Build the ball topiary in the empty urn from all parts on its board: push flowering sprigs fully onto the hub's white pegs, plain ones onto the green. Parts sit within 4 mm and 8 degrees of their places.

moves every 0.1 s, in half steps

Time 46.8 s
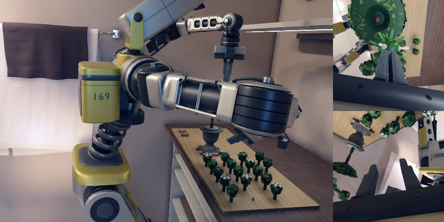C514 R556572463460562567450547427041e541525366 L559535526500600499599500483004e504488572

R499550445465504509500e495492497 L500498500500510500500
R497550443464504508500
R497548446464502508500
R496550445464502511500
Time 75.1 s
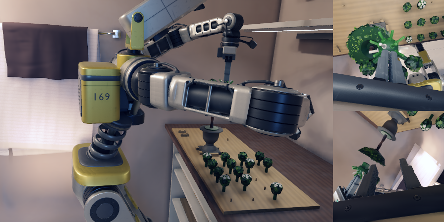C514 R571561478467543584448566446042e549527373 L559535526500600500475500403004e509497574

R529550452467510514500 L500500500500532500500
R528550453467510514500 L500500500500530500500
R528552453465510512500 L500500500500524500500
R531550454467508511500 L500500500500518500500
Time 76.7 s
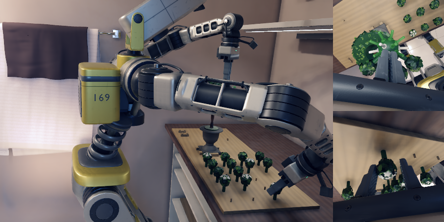C514 R588607447462582544424500435042e558529384 L559535526500600500451500413004e509498574

hold
hold
R500500500500500500497
R500500500500500500496
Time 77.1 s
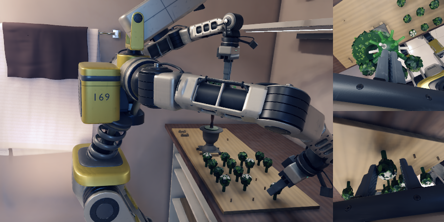C514 R588607447462582543424500435039e558529384 L559535526500600500451500413004e509498574

R500500500500500500497
hold
R499500499500500500497
hold
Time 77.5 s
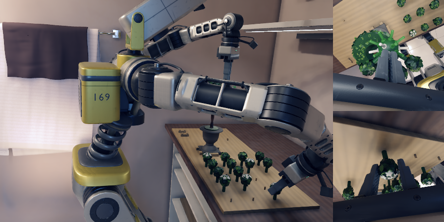C514 R588607448463582544424500435034e558529384 L559535526500600500451500413004e509498574

R499500499500500500497
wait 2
R501500501
R504498504
R505490506
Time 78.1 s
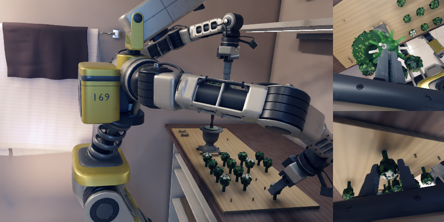C514 R588607448462582543424499435033e558529385 L559535525500600500451500413004e509498574

R505476506
R501448504
R497424508506500497500
R486420520516496494500
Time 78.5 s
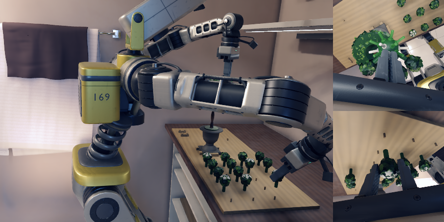C514 R588595450464581546424503435033e557525382 L559535526500600500451500413004e509498574

R476426533526492490500
R471438542530490489500
R471448545532490488500
R468452545533490486500
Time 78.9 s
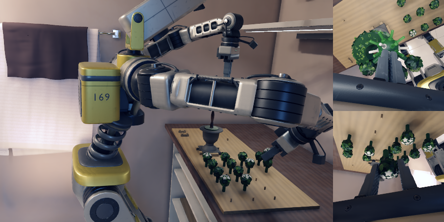C514 R582581459467572561431525433033e552524376 L559535526500600500451500413004e509498574

R468454545535490488500
R468454545533490489500
R469452544532492488500
R468452542532492488500
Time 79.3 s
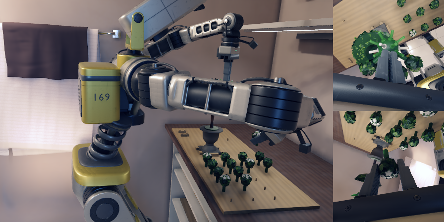C514 R575571469469558575439548437033e548526372 L559535526500600500451500413004e509498574

R468452542535490488500
R466450544535490488500
R466452544532490488500e499502499
R468452542532490488500e501500501
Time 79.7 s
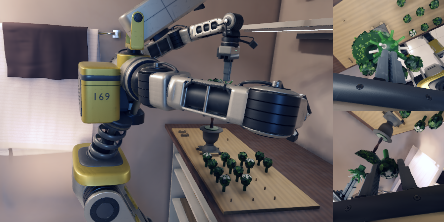C514 R568560478467541585449568447033e547527371 L559535526500600500450500413004e509498574

R468450542533490486500
R467452541533490486500
R467450541532490488500
R467450541533490489500
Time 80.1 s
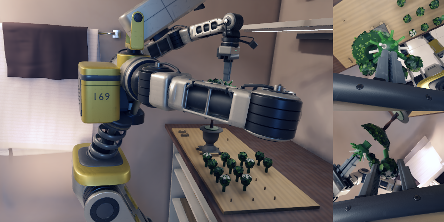C514 R560549487464523590460584463033e549529373 L559535526500600500451500413004e509498574

R467450541533492489500
R466450546532492488500
R473454554529492487500
R487468563520494493500
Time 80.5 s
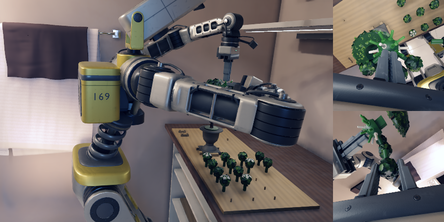C514 R554539498459506591470593481033e553533378 L559535526500600500451500413004e509498574

R502482565509498498500
R505492541
R502498514
R500500500500500500500
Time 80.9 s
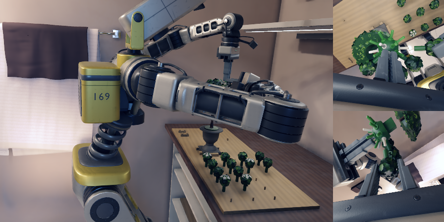C514 R555537506459504591470594482033e559534386 L559535526500600500451500413004e509498574

hold
R500500500500500500496
R501502501500500500509
R503504506497500500500
R502504509
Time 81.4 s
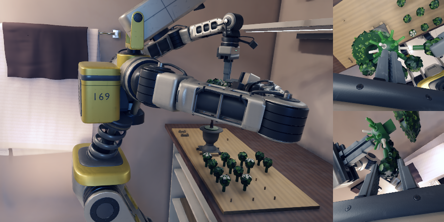C514 R555538506459505591470594481034e559534386 L559535526500600500451500413004e509498574

R501502510
R502502511
R502504511
R504504513
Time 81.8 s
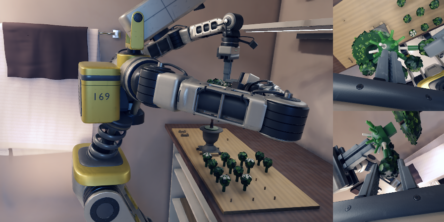C514 R555539509459505591470594481034e560534389 L559535526500600500451500413004e509498574

R505504517
R503504519
R502504514500500500509
R501502507
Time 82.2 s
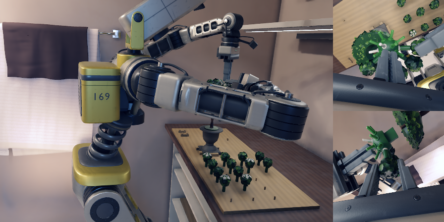C514 R556539512459505591470594481034e562535392 L559535526500600500451500413004e509498574

hold
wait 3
R500500500500500500510
R500500500500500500508
hold
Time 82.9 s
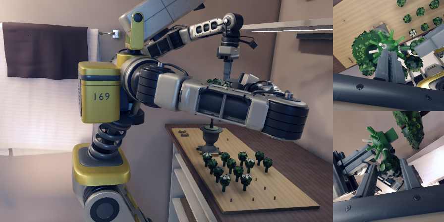C514 R556539512459505591470594481042e562535392 L559535526500600500451500413004e509498574

hold
R501498483
R505496452
R509502430496502501500
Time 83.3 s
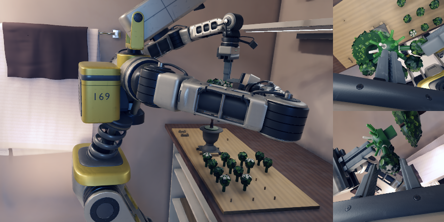C514 R557539508459505591470594481042e560535388 L559535526500600500451500413004e509498574

R513516424487506506500
R512532438477508510500 L500500500500504500500
R511544461470508511500 L499500501500510500500
R511552477467508514500e493470490 L499500501500518500500
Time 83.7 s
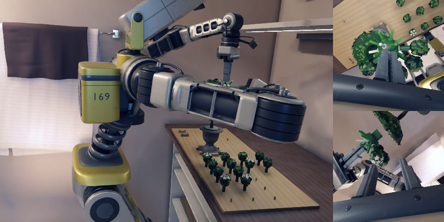C514 R559545495463517591463588469042e553531377 L559535526500600500447500415004e509498575

R510552481467508514500 L500500500500528500500
R510552481467510514500 L500500500500532500500e496492498
R508552479467510514500 L500500500500532500500
R510550478465510512500 L500498500500532500500
